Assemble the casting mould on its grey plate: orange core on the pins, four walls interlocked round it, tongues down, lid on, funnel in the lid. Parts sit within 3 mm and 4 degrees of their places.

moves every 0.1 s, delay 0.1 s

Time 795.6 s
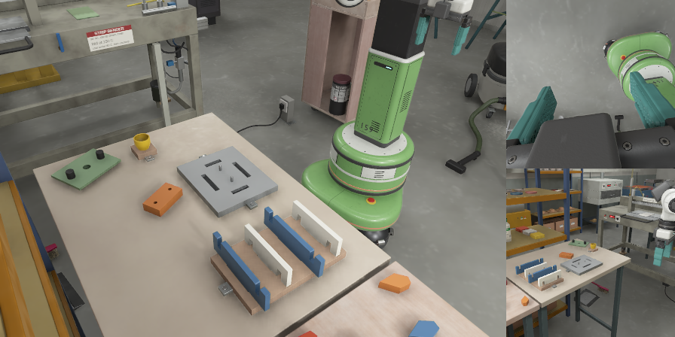C537 R625594514500600500433500574094e667547584

hold
B501501499
B505502497
B510504494
B515506491
B520508488
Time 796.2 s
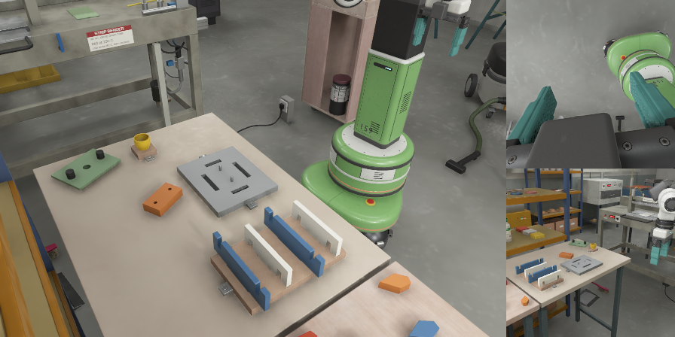C537 R622594511500600500434500575094e665547582

B524510486
B528512483
B532513480
B536514478
B539516477
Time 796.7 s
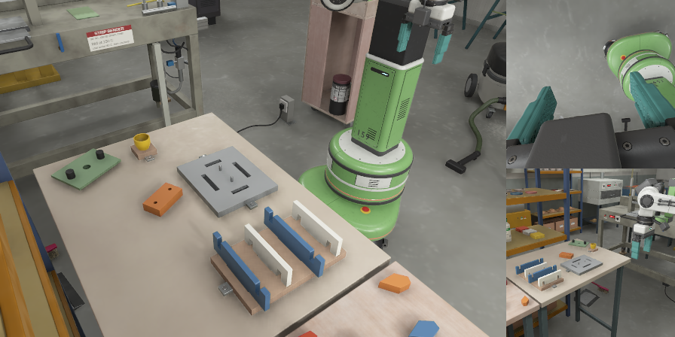C537 R606594498500600500439500579094e654547567

B542517475
B544518473
B545518472
B547518472
B548519472
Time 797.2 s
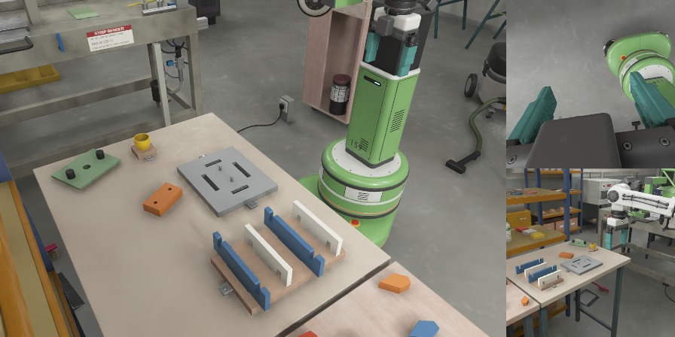C537 R579594479500600500447500585094e634547543

B547519471
B546519471
B546518472
B545518473
B542517475
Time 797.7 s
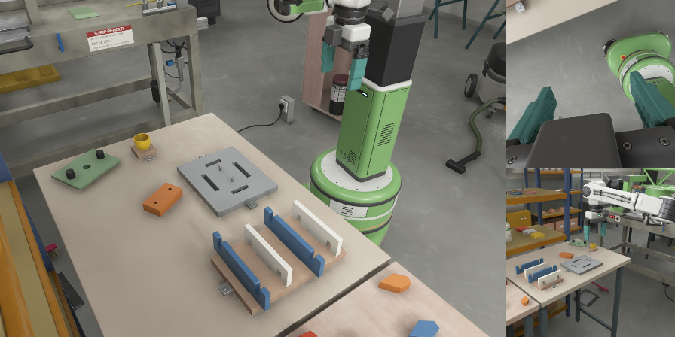C537 R547594462500600500456500590094e610547519

B539516476
B537515478
B534513480
B530512482
B525511484
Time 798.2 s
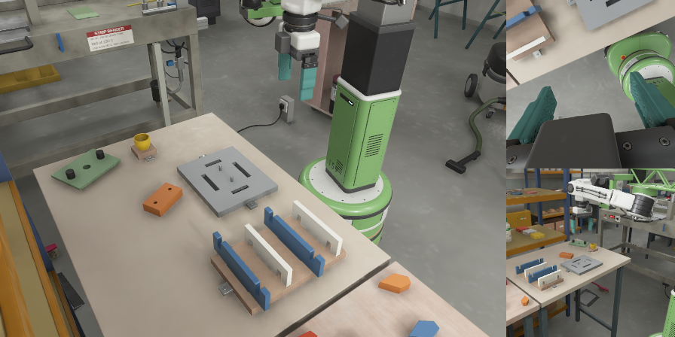C537 R523594451500600500464500593094e588547502

B521509487
B516507490
B511504493
B506502496
hold
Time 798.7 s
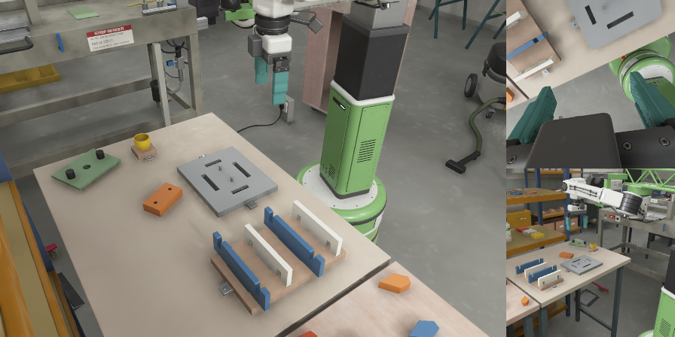C537 R509594446500600500468500595094e576547494

hold
hold
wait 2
Re500499500
R500501500e501497499
Re502495499
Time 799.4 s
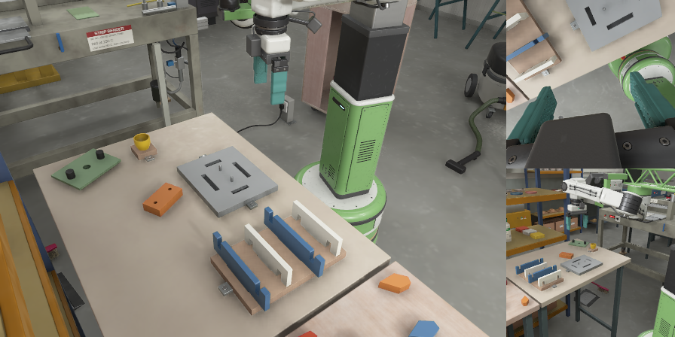C537 R509594446500600500468500595094e575547494

Re502493499
Re502492499
Re502491499
Re502492498
Re502492498
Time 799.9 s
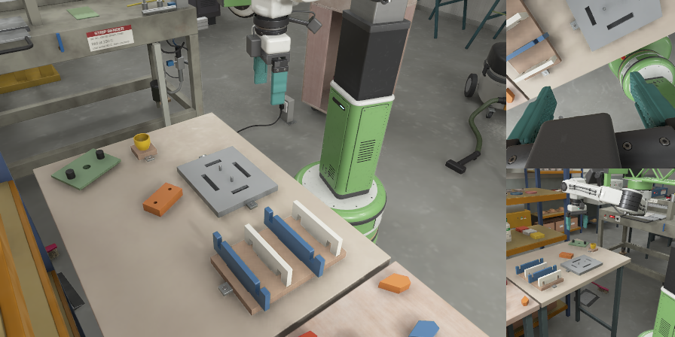C537 R509594446500600500468500595094e576543493

R500499500e502491499
Re501492499
Re501494499
hold
R500499500
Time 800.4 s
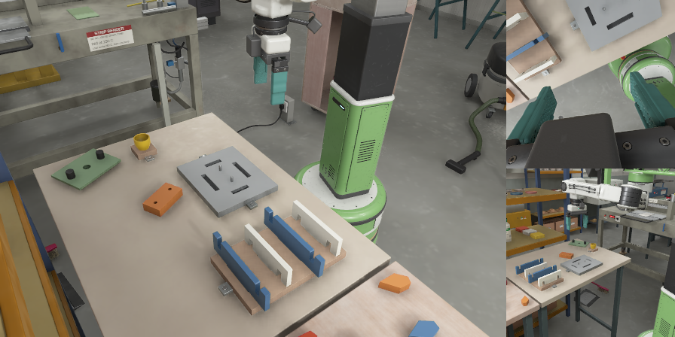C537 R509594446500600500468500595094e577539492

hold
hold
hold
hold
R499500499
R496504496500498500500
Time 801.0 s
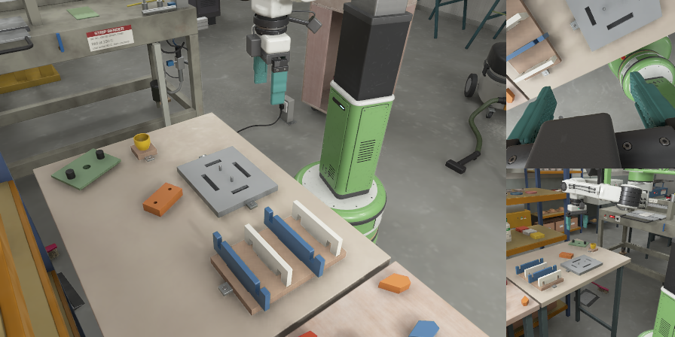C537 R509594446500600500468500595094e577539492

R490509490499495501500e495512488
R482515484498492502500e490520480
R473522479498489502500e484528472
R465529476498487502500e477535466
R458535475499485503500
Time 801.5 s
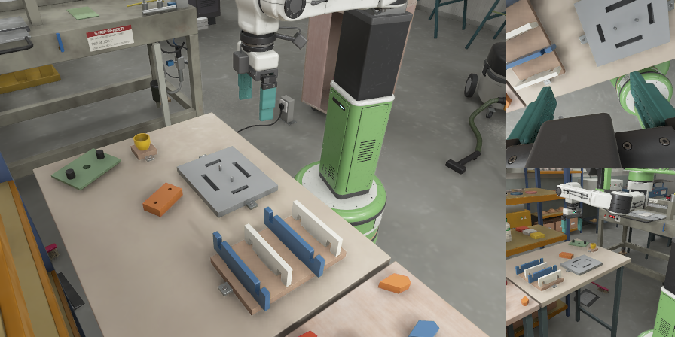C537 R500602438498600498456501590094e573547484

R451541478500482503500e463544463
R445547482500481502500e458550465
R441551489501481501500e453551469
R441552496501481500500e450548475
R442553504501482499500e449546481
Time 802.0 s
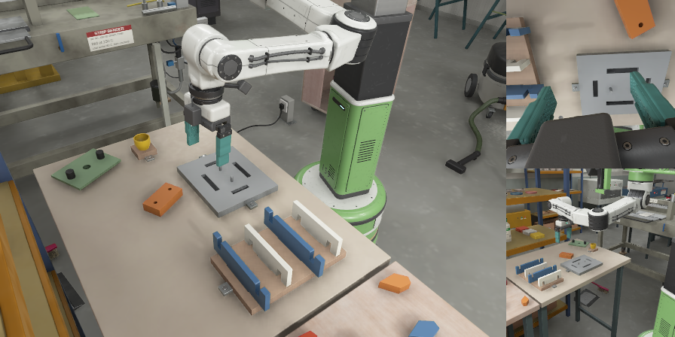C537 R473626429495600498429498571094e553570465

R446551510501484499500e452541487
R453546514501486498500e457536493
R462539515501488498500
R472531515501491498500
R482521511500495499500
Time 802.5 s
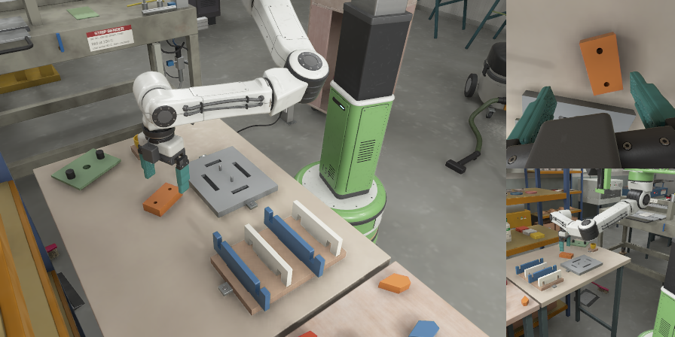C537 R448650435499600500413499550094e529590459

R491509506500498500500
R497502502
hold
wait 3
R501505499500499500482
R502512498
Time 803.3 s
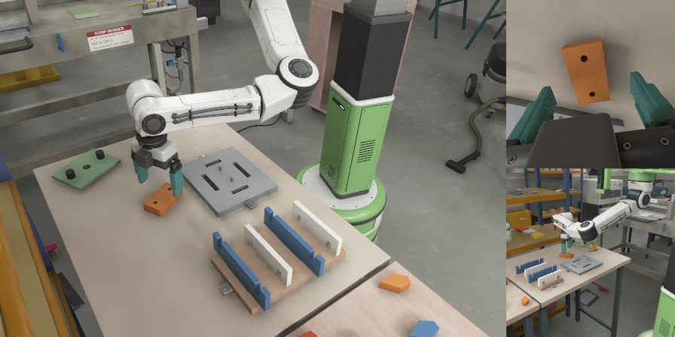C537 R444654437500600500412500547094e524594459

R502520498
R501524499
R500521500500500500464
R500514500
R500507500
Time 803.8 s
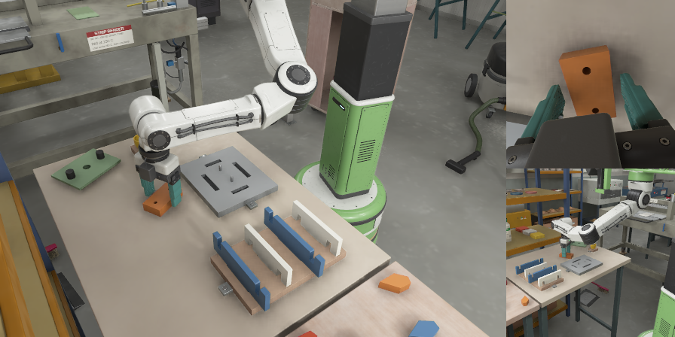C537 R445663436500600500411500546067e523598461

hold
hold
R500500500499500500490
R500500500499500500490
R500500500500500500490
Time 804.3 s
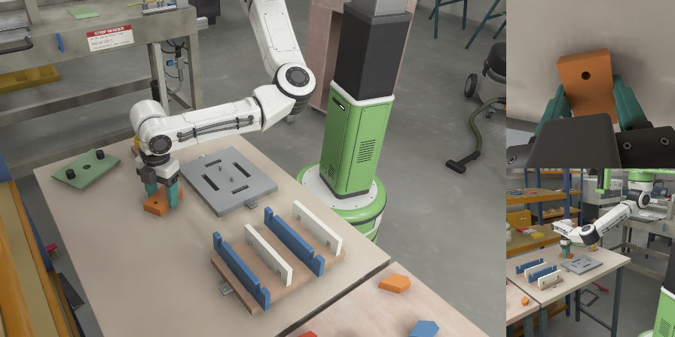C537 R445665436500600500411500546052e523599462

hold
hold
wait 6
R500494501499498500500
R501487501499494500500
R503476501500489500500
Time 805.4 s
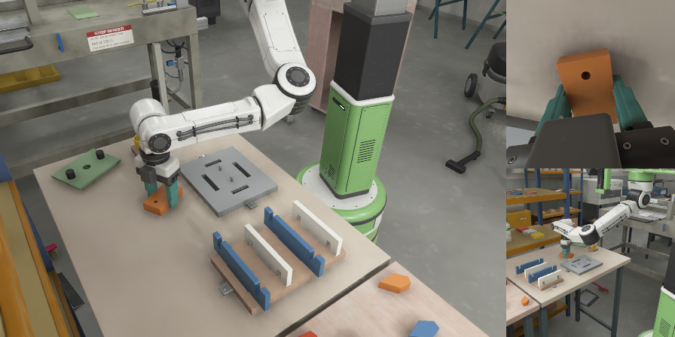C537 R445664436500600500410500544051e523599462

R505468502501485500500
R510463506500482500500
R516464509500481500500e517491501
R523469513500480500500e522493505
R528476515500480500500e528490507
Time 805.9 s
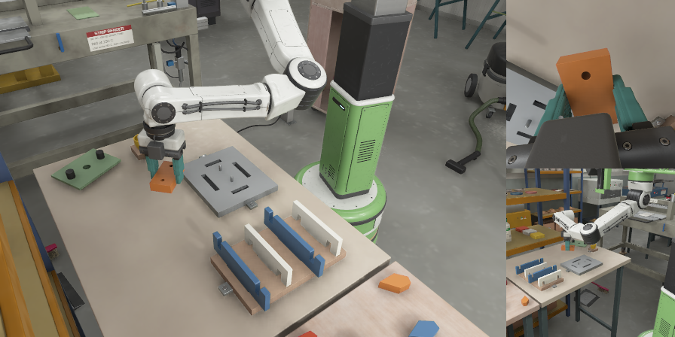C537 R450647439500600500401500516051e528596462

R532484518501480500500e532489510
R534490520501481500500e533492514
R535496521501481500500e535492517
R536501521500480500500e535494521
R536505520500480500500e533501526
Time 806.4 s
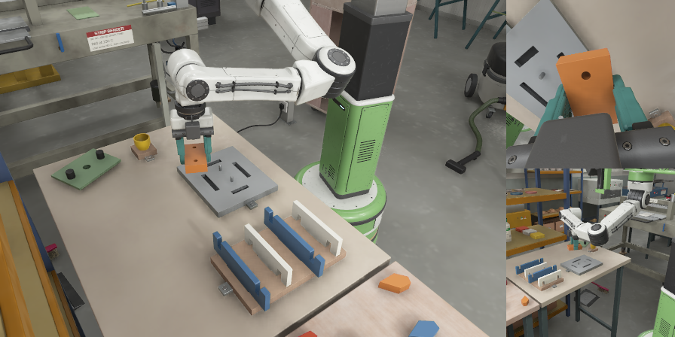C537 R465641448500600500401500483051e545592468

R533510519501481500500e529510531
R529518516501481500500e523515532
R524524513500482499500e518516530
R514523508500486499500
R506517504500490500500
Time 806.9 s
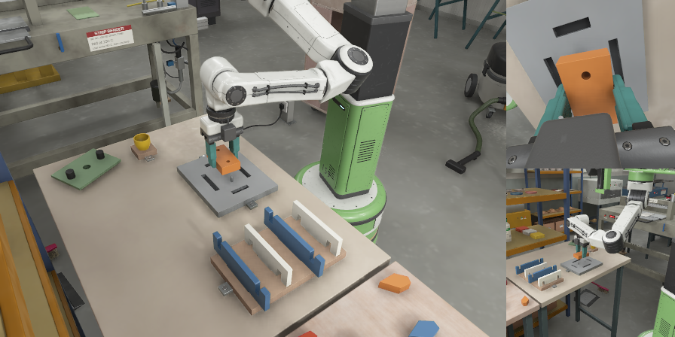C537 R483650458500600500415500448051e560597484

R501509501
hold
R500499500
hold
hold
R500503500
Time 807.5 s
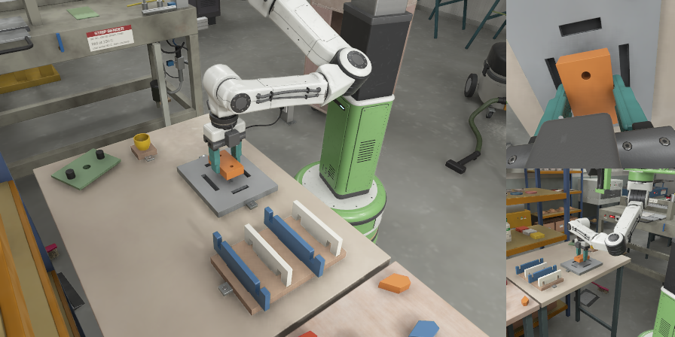C537 R483654458500600500418500443051e561600488

R500508500
R500511501
R500512500
R500512500
R500511500
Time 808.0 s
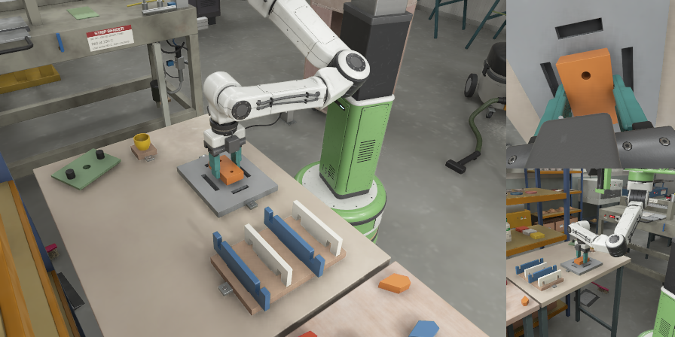C537 R483659458500600500418500443051e560602489

R500510500
R500509500
R500510500
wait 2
R500505500
R500501500500500500516
R500500500
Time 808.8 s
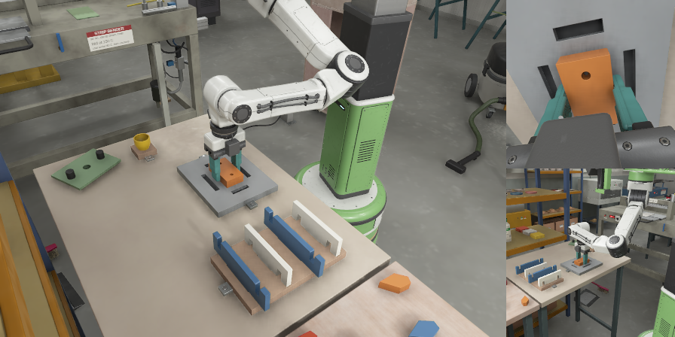C537 R483661458500600500418500443051e560603489

hold
hold
hold
hold
hold
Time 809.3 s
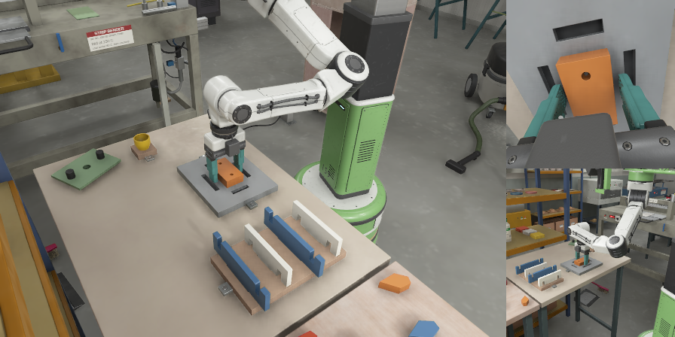C537 R483661458500600500418500443067e560603490

hold
R500493500
R500485499500500500468
R501474494e502487490
R502467487e501482486
R504468472e499480482
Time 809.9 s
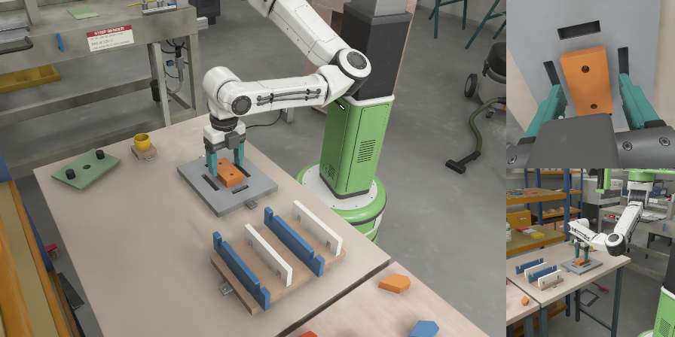C537 R483653457500600500418500443067e560600488

R506474459e496480480
R507483451e493482480
R507490448e490485481
R507496446e488488481
R507499446e485489480
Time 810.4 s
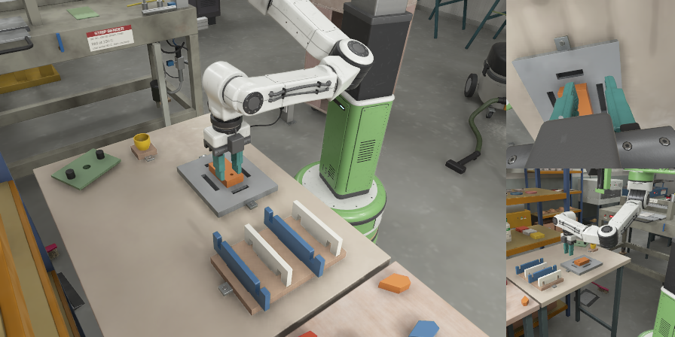C537 R487643434500600501418500443035e558591477

R508500446e483489480
R508500446e481489480
R507501446e478488479
R507501446e475488478
R508501445e471488477
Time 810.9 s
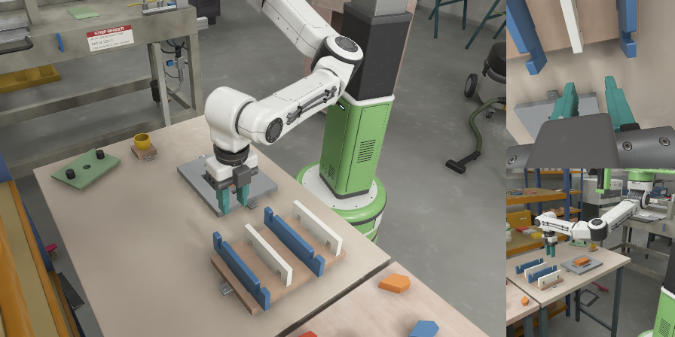C537 R490643405500600501418500443035e548584466

R508502446e467488477
R507503450e465487479
R506505457
R504507469
R503508483
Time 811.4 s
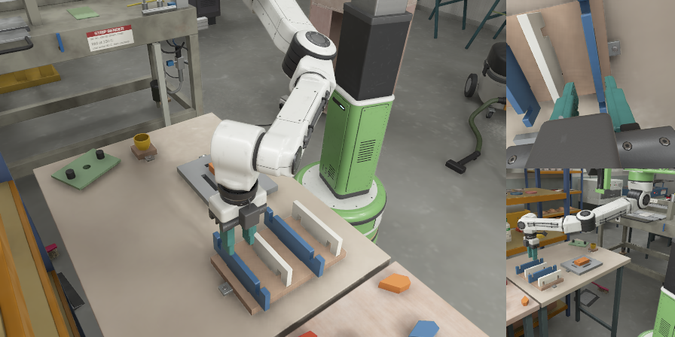C537 R494644380499600501418500443035e530578455

R502505493
R501502498
hold
hold
R500504500
R501510499
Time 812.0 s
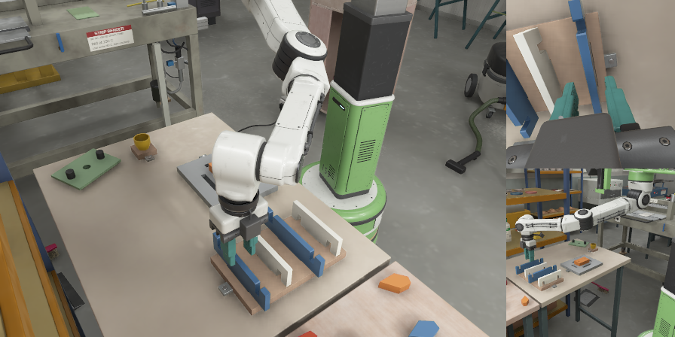C537 R494646377500600500418500443035e525577453

R500517499
R500520500500500500473
R500517501
R500511500
R500505500
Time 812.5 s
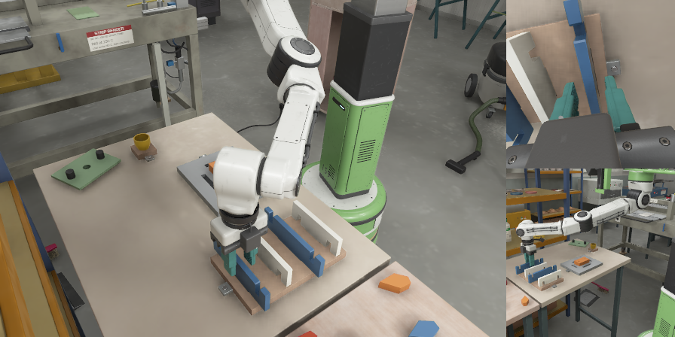C537 R495654376500600501418500443035e522581453

hold
hold
R500500500500500500494
R500500500500500500494
R500500500500500500495
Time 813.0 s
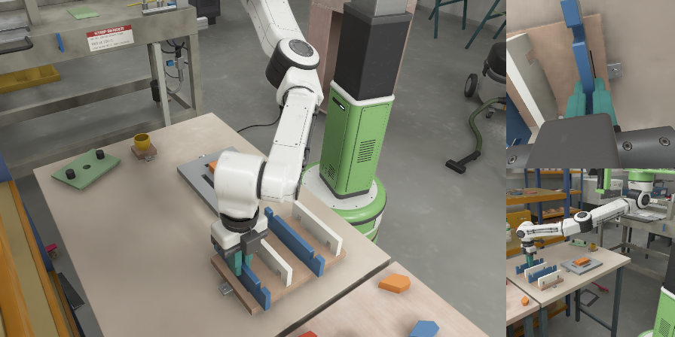C537 R495655376500600500418500443011e521581453

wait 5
R500494500
R500487501
R499476502
R498469506
R494469521e529492508
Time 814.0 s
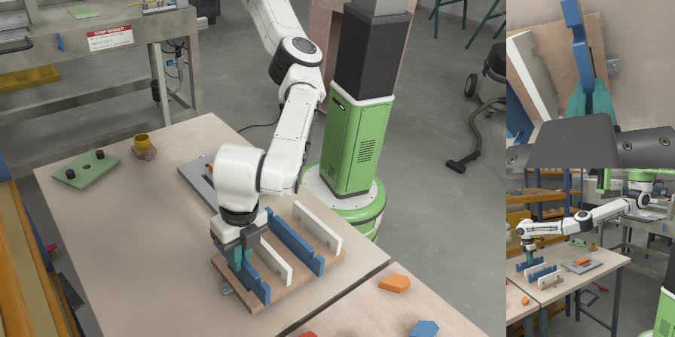C537 R494650377500600500418500443011e524580453

R490475538e539498515
R487484550e538505518
R485491554e532510519
R484497555e526512518
R485499555e522512517
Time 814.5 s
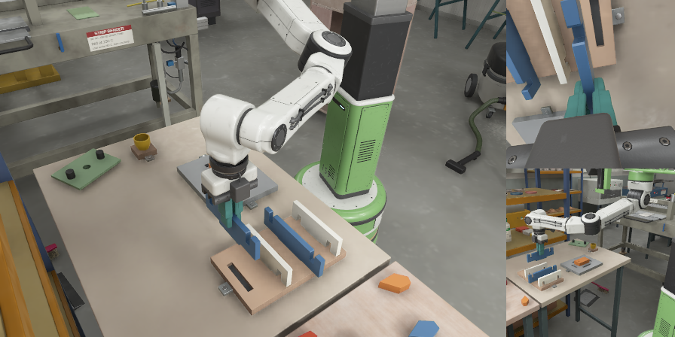C537 R489639396500600500418500443011e541580460

R485500555e518512516
R484500555e514513515
R484501555e511513514
R484503555e509514513
R484506555e506515512
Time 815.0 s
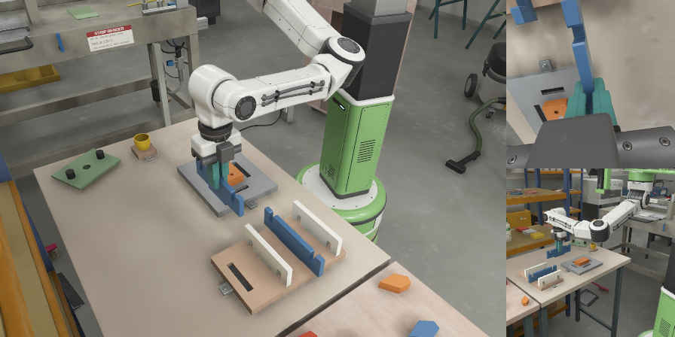C537 R482639421500600500418500443011e550586469

R485511553e503518512
R487519545e500519511
R490526536
R494524521
R497517509
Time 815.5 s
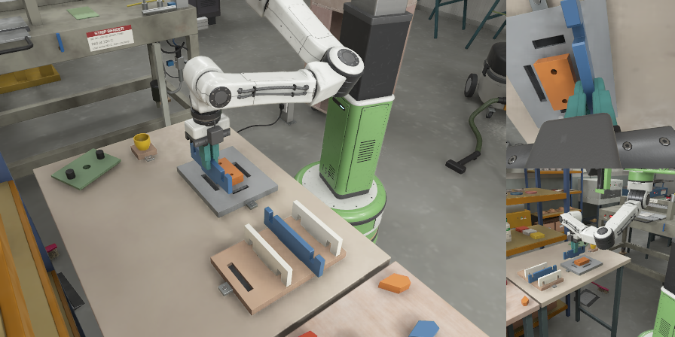C537 R474647449500600500418500442011e552595475

R499509502
R500503500
hold
hold
R500503500
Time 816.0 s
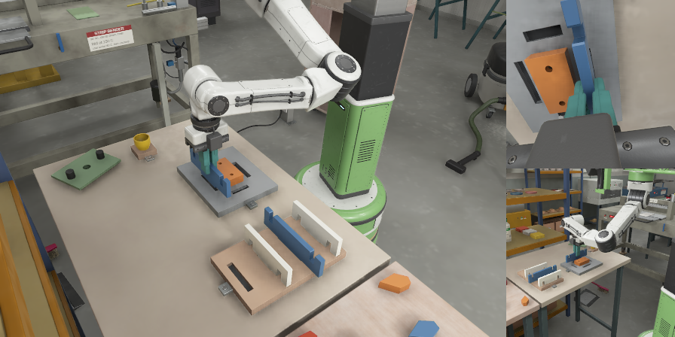C537 R473651451500600500418500442011e552598477

R500507500
R500511501
R500511501
R500511500
R500511500
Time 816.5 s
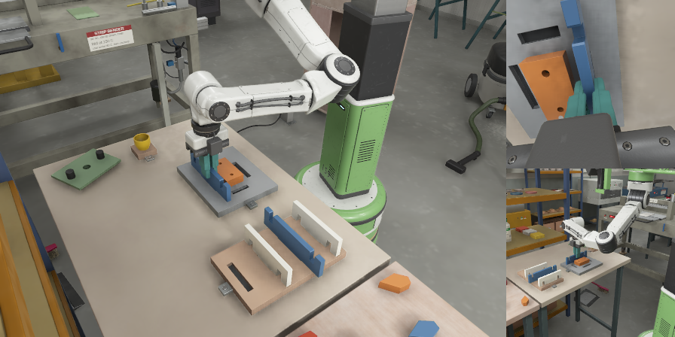C537 R473655451500600500418500443011e551600478

R500510500
hold
hold
R500505500
R500501500500500500512
R500500500
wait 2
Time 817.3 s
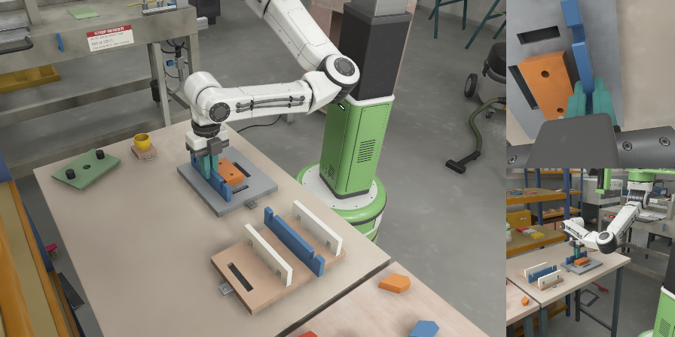C537 R473655451500600500418500443014e551601478

hold
hold
R500493500
R501485499e502491495
R503478497e503487494
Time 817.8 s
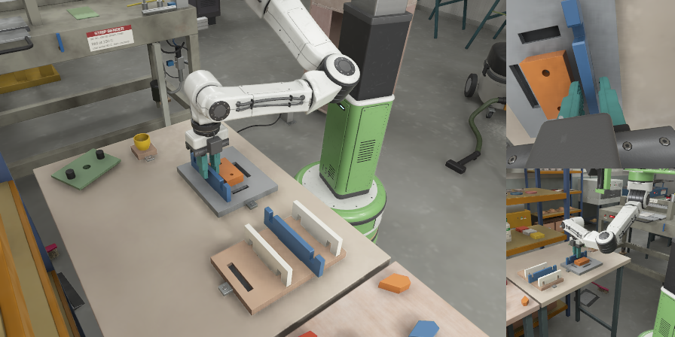C537 R473654451499600500418500443023e551600478

R506476494500500500513e505486495
R516479481
R527486469
R535492461
R537496458e514485504
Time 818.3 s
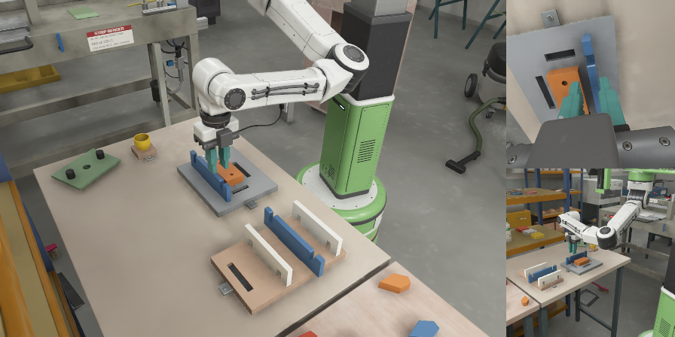C537 R480644444500600500418500443023e555593477

R538498456
R539499456
R538499457
R538500457e502488495
R538501457e499487492
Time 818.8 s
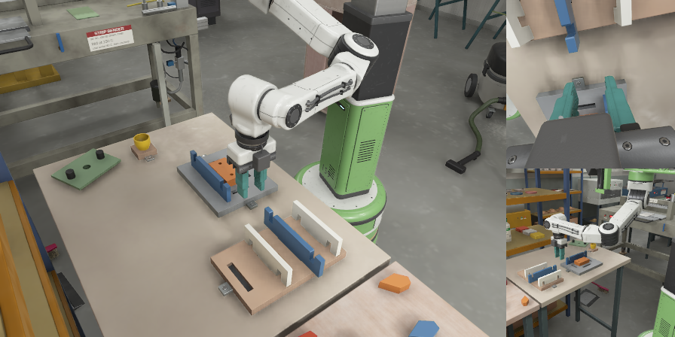C537 R502643419499600501418500443036e560587478

R538501457499500499500
R535502460
R531504465
R522507475
R512507485
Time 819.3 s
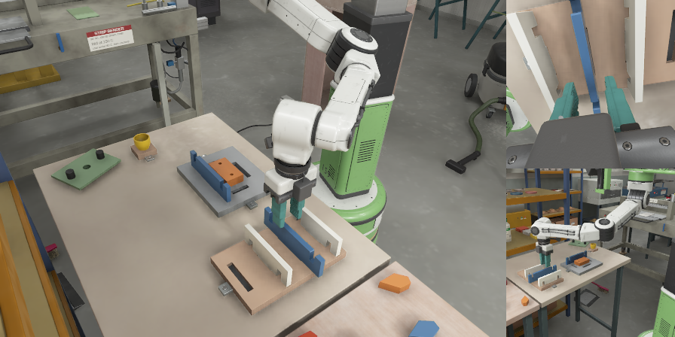C537 R519644400500600501418500443036e557582473

R505505494
hold
hold
hold
R499504500
R499509500
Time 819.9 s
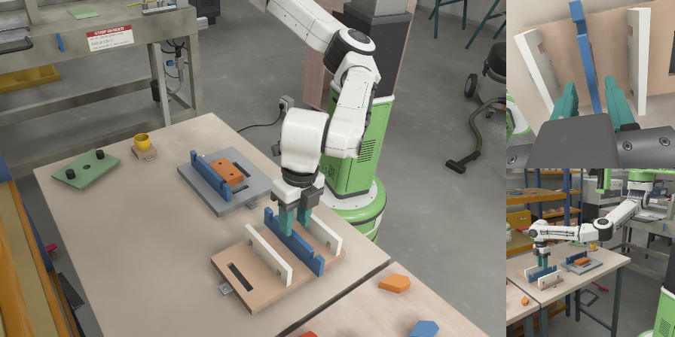C537 R522646396500600500418500443036e556582471

R499516500
R500519500500500500473e496506499
R500517500
R500511500
R500506501
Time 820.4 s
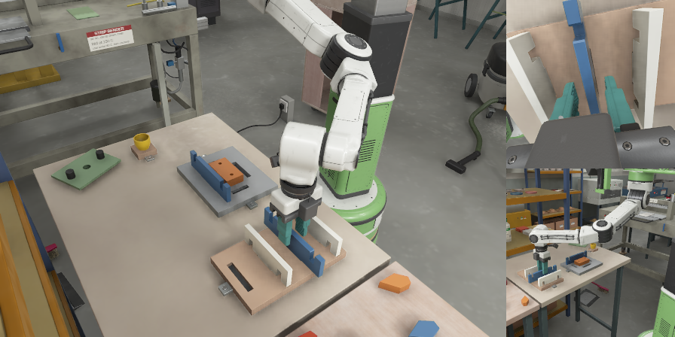C537 R522654396500600500418500443031e554585471

hold
hold
R500499500500500500494
R500499500500500500494
R500499500500500500494
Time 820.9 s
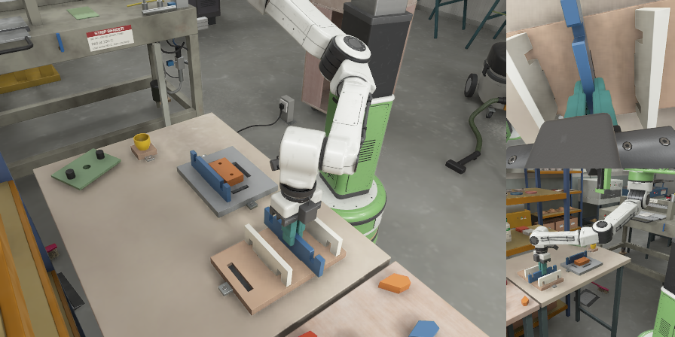C537 R522655396500600500418500443011e554586471

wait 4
R500499500
hold
hold
R500494500
R500488500
R500479501
R498474505
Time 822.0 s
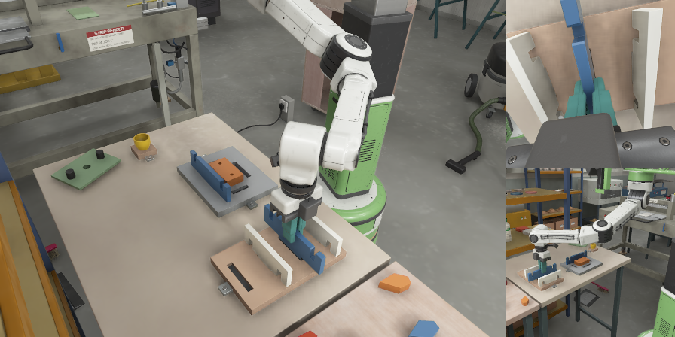C537 R522652396500600500418500443011e554585471

R492475518
R487481533e519497516
R483488544e521501521
R481493548e519505522
R479497551e516508522
